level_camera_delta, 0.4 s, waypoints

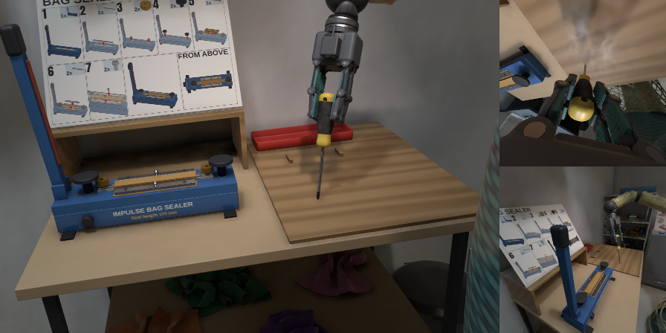R 128 267 855, -24 88 -41, 87 0 -50, 32. Base. Camera 435, -3 40 92, 100 7 0

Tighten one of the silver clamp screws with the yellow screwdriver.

R499509497521500488468 B500500500
